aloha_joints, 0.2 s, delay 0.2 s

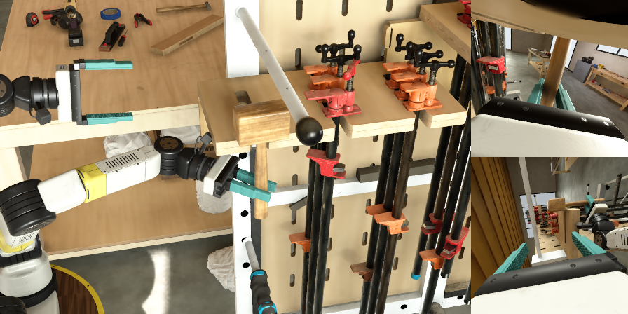R joints -17 -23 28 92 128 -50 132, 436 -9 1608, 99 6 -13, -12 -14 -98, 105. L joints 103 -50 82 101 125 59 -92, 729 -90 1349, 83 -54 -14, -55 -84 0, 28. Camera 451 -1191 2256, 15 80 -58, 98 -19 -2
[1.805, -0.877, 1.432, 1.767, 2.183, 1.035, -1.598, 0.26, -0.293, -0.403, 0.481, 1.610, 2.236, -0.872, 2.302, 0.96]

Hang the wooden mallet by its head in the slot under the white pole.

[1.857, -0.828, 1.422, 1.794, 2.152, 1.106, -1.643, 0.17, -0.293, -0.403, 0.482, 1.610, 2.236, -0.873, 2.302, 0.96]
